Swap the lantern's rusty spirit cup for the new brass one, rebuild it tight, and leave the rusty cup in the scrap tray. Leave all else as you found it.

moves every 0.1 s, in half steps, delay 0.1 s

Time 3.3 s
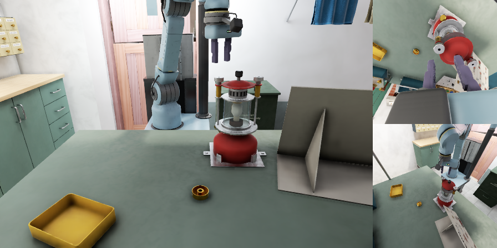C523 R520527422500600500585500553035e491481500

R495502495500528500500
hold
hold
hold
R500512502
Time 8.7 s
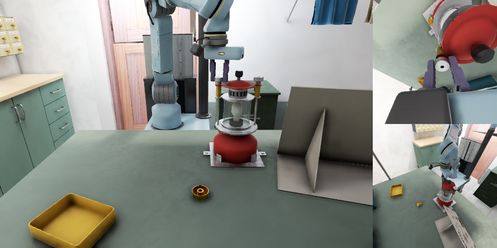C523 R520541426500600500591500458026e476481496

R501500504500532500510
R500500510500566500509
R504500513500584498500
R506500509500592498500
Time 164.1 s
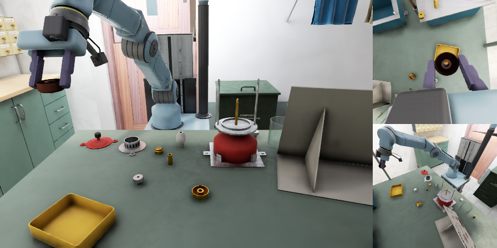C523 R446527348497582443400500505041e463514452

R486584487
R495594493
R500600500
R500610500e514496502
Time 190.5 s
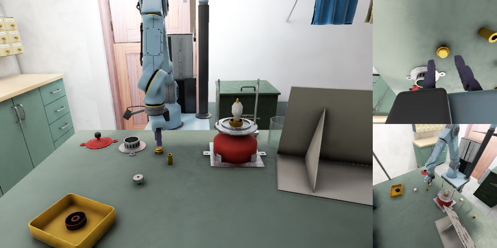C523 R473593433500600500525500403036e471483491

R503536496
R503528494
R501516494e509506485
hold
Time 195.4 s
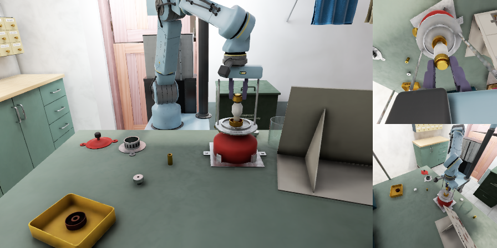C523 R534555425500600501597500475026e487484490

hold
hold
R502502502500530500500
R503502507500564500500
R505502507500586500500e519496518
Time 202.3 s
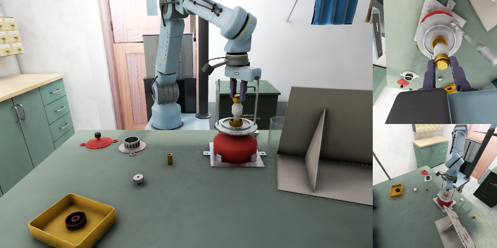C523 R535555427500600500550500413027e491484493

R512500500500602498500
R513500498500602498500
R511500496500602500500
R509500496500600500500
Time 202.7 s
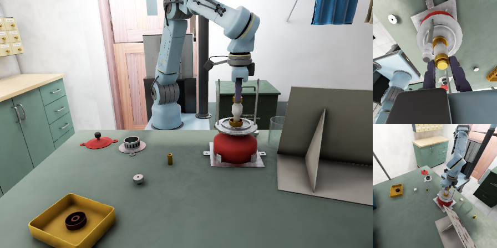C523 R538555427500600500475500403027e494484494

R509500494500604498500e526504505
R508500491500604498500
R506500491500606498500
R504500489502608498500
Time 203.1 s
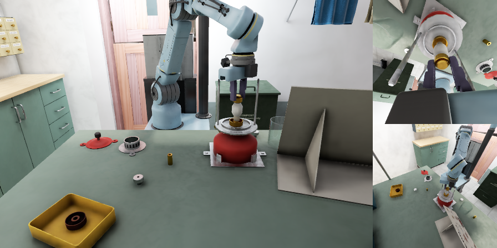C523 R540555425500600499414500448027e499485495

R500500488502608498500
R498500487502606498500
R496500489500610498500
R494500489500612498500
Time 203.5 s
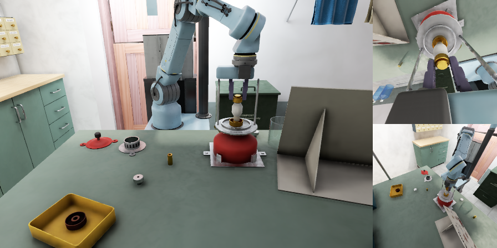C523 R540555423499600500404499527026e503486495

R492500490500608498500
R489500492500612498500
R489500494500612498500e522504512
R488500498500610498500
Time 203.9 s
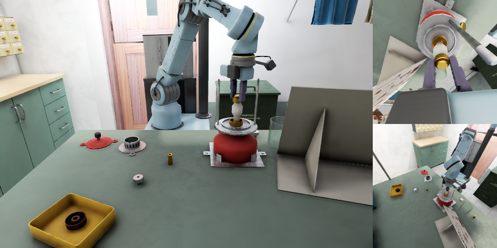C523 R538555421499600500457500590026e507488495

R488500500500610500500
R489500502500610500500
R489500504500608498500
R491500504500598498500
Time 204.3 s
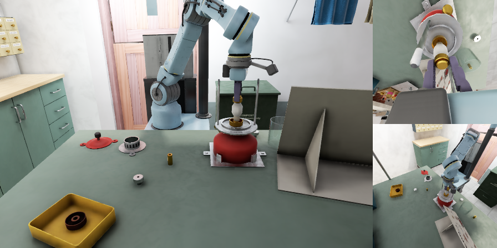C523 R536555421500600500539500592026e512488498

R493500505500580500500
R495500503500548500500
R498500500500518500500
hold
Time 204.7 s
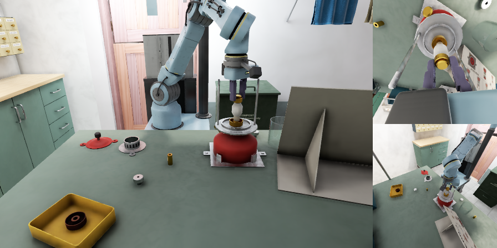C523 R534555422500600500583500555026e515489501

hold
R501500494500468500510
R502500488500432500509
R506500487500408500500
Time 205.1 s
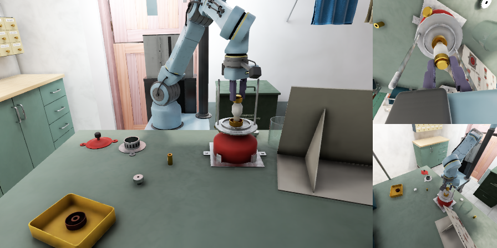C523 R534555422500600500579500561027e515489501

R512500490500396500500
R514500492498390500500
R515500497498390502500
R518498503500390502500
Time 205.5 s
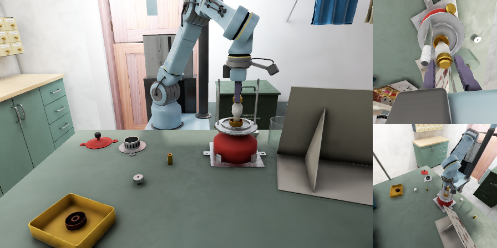C523 R536555419500600500514500599036e510488496

R517498507500390502500
R515500509500388500500
R512500512500388500500
R510500512500390502500
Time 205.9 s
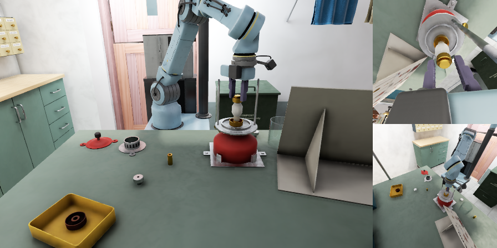C523 R540555421500600500436500577036e506488494

R507500516498388502500
R503500517500388500500
R499500518500388500500
R497500516500392500500
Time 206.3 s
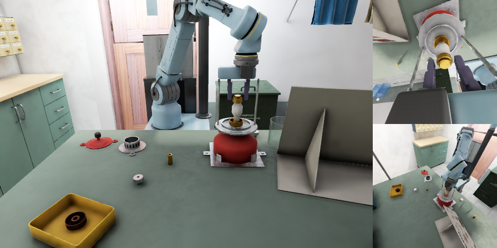C523 R541555424500600500400500502036e502486494

R495500515498394502500e484492507
R492500513498396502500e484492507
R490500510500398500500e481494503
R484500507500398500500
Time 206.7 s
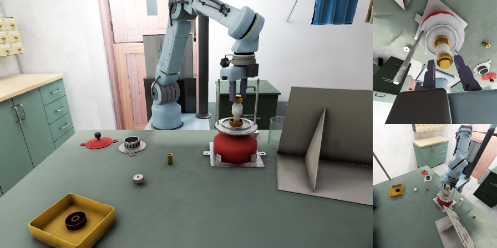C523 R540555427500600500430500428036e497484495

R485500505500398502500
R485500503500400502500
R486500500500400500500
R485500495500398500500
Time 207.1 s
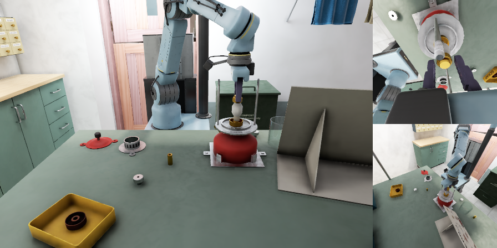C523 R537555428500600500500500400036e493483495

R487500494498400500500
R490500490500400500500
R492498488500400502500
R496500487500408502500
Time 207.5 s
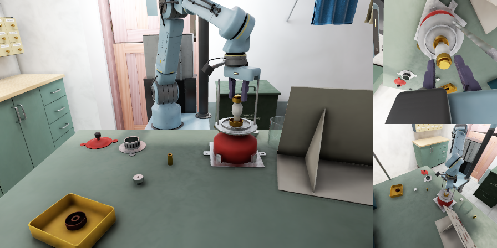C523 R534555427500600500570500428036e489483493

R500500490500428500481
R501502496500488498500
R504502503500548500500
R507500507500584500500
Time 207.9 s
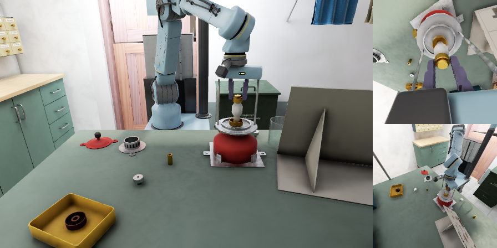C523 R534555425500600500594500465027e487484490

R509500508500596498500
R511500508500602498500
R511500506500602498500
R511500504500602498500
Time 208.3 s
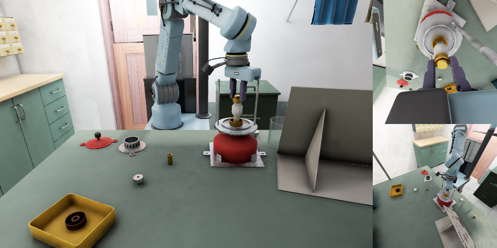C523 R535555427500600500550500414027e490484493

R512500500500602500500
R513500498500602500500
R513500496500600500500e525504507
R511500494500602498500
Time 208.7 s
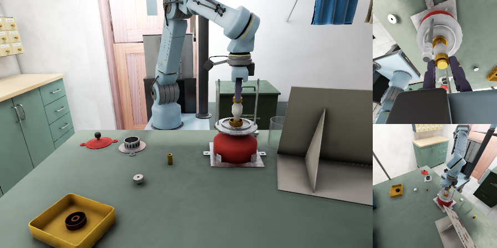C523 R538555427500600500475500403027e494484494

R510500492500604498500
R508500489500606498500
R506500489500606498500
R504500489500606498500
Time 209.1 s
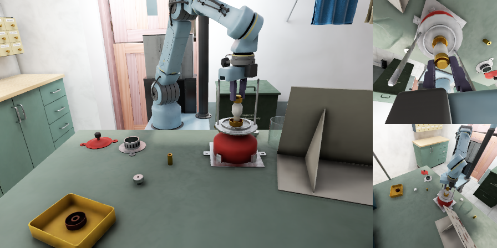C523 R540555425500600500414500449027e499485495

R502500488502606498500
R498500487502610498500
R496500487500610498500
R494500489500612498500
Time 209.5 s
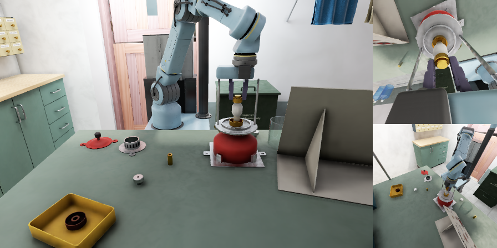C523 R540555423499600500404499527026e503486494

R492500490500612498500e523504508
R489500492500608498500e523504510
R489500494500610498500
R486500498500612498500
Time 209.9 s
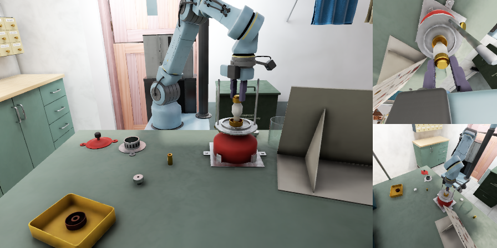C523 R539555421499600501457499590026e508488495

R488500500500610500500
R487500502500610500500
R489500504500610500500
R491500504500598500500
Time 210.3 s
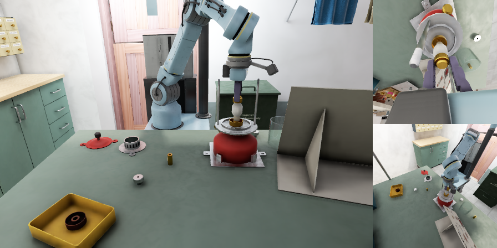C523 R536555421500600500539500592026e512488498

R493500505500578500500
R495500503500546498500
hold
hold
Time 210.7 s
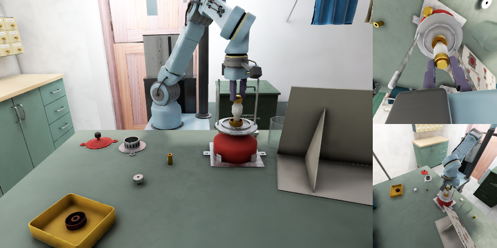C523 R534555422500600499583500555026e515489501

R501500494502468500510
R502500490500434500509
R506500489500410500500
R512498492500396500500
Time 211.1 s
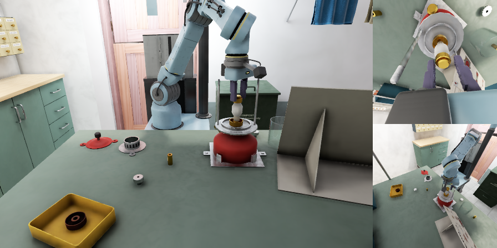C523 R534555421500600500568500573036e513488499

R516500493500390500500
R517500497498390500500
R516500501498390502500
R515500505500390502500
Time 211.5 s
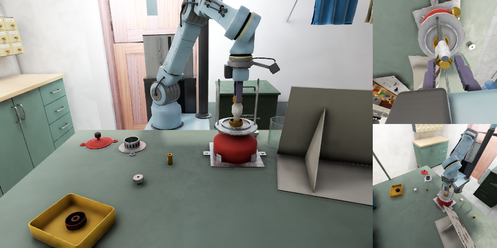C523 R537555419500600500494500600036e509488495

R515500509500388500500
R512500512500388500500
R510498514498390502500
R507500516498392502500
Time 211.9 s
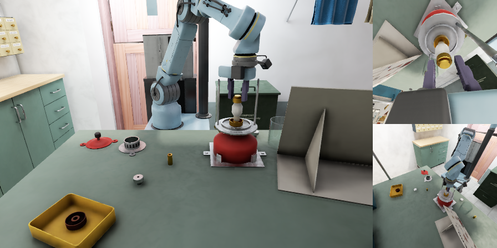C523 R540555421500600500421500561036e505487494

R503500517500390500500
R499500516500388502500
R497500516500392502500e485494505
R495500515500394500500e484492507
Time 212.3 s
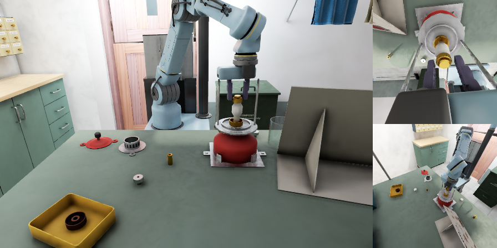C523 R541555424500600500402500481036e500485494

R492500513500396500500
R488500510498396502500
R486500508498400502500
R485500505500400500500
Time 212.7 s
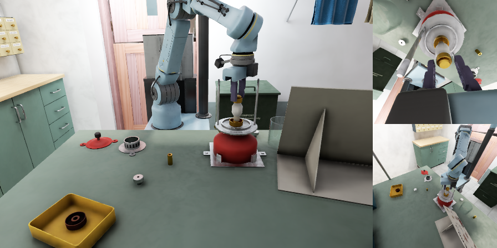C523 R539555427500600500446500416036e496484495

R486500501500400500500
R486500500500398502500
R486500498500400502500
R487500494500400500500
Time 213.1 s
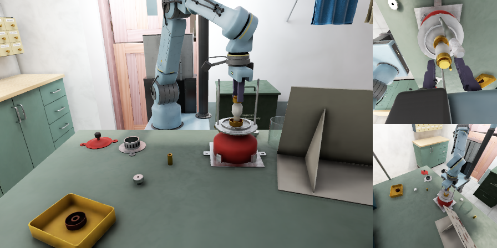C523 R536555428500600500520500402036e492483494

R490500490500398500500
R492500488500398500500
R496500489500412500500
R498500489500432500481
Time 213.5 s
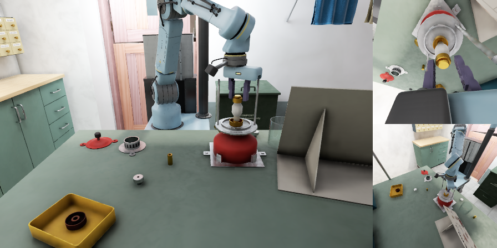C523 R534555426500600500582500443036e488484492

R503500496500486500500
R503500505500546500500
R509500508500582500500
R508500510500598500500
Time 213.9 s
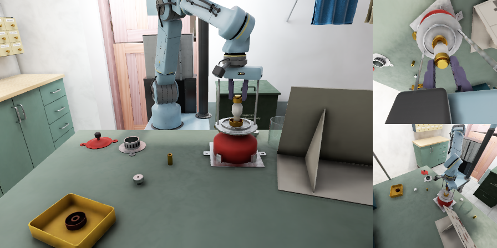C523 R534555425500600500588500453027e488484491

R511500508500602498500
R511500506500604498500
R513500504500602498500
R514500500500600498500
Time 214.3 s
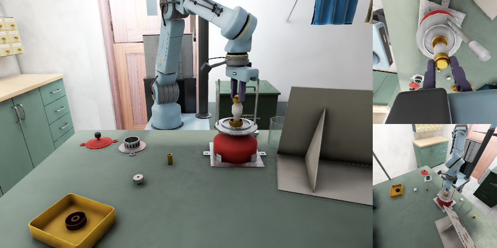C523 R536555427500600500532500405027e491483493

R513500498500600498500
R513500496500600498500e525504507
R511500494500602498500
R510498492500604498500
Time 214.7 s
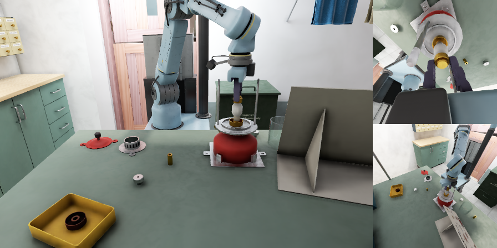C523 R538555427500600500458500409027e495484494

R508498489500604498500
R506498489502606498500
R504498487502604498500
R502498486500606498500
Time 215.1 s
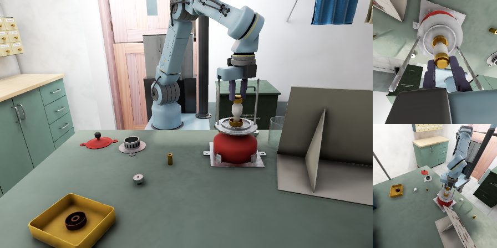C523 R540555425500600500405500468027e500485495

R499498486500610498500
R496498487500610498500
R494498489500612498500
R492500490500610498500
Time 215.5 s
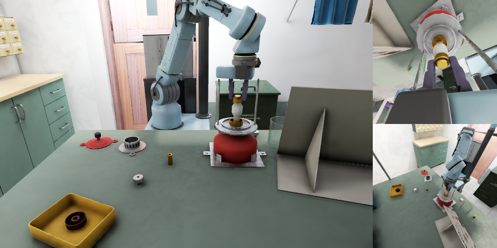C523 R540555422499600500412499547027e504487494

R489500492500610498500e523504510
R487500494500614498500
R486500498500610500500
R486500500500610500500
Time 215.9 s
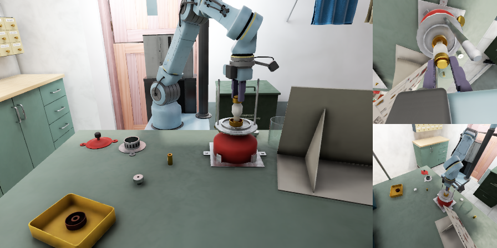C523 R538555421500600500478500597027e509488496

R487500502500610500500
R487500504500610500500
R491500506500598498500
R493500507500580498500
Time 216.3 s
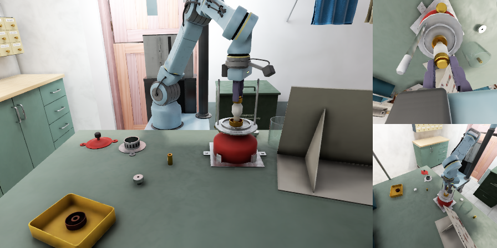C523 R535555421500600500557500582027e513488499

R495500503502546500500
R498500502502516500500
hold
hold
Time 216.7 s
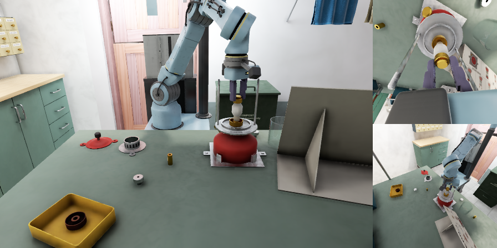C523 R534555422500600500584501554027e515489501

R501500496500468498510
R502500490500434500509
R506498489500410500500
R512500490500396500500
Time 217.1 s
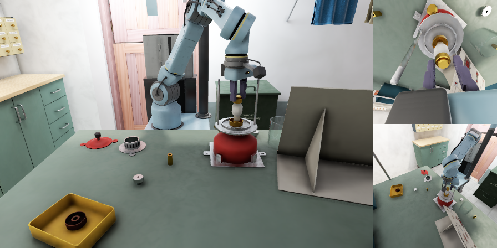C523 R534555421500600500568500573036e513488499

R514498492498390500500
R517500497498388500500
R516500503500390502500
R517500505500388502500
